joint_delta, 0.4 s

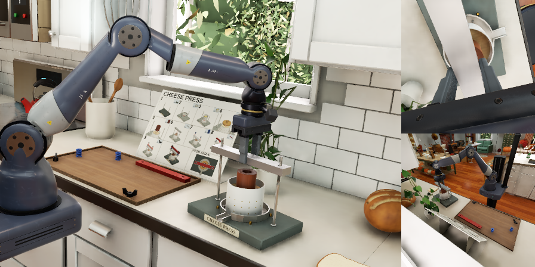R joints 43 48 51 0 81 56, 484 -394 195, 0 0 -100, -99 15 0, 36. Torso joints 588. Base. Camera -509 -985 539, 77 59 -24, 62 -78 7

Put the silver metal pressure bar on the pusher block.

R500514526500461500464 B500500500
